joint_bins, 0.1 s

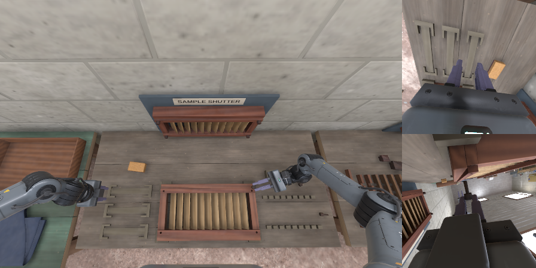R joints 31 48 -78 56 -69 57 149, 264 -265 118, -25 92 -30, -96 -26 -1, 16. L joints 35 87 -83 119 -48 -24 23, 232 435 172, 0 2 -100, 100 -1 0, 32. Torso joints 636. Base. Head 0 69. Camera 216 0 943, 36 0 -93, 0 -100 0

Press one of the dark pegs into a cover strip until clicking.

127 128 128 128 128 128 127 0 128 128 128 128 128 128 128 87 128 128 128 128 128 128
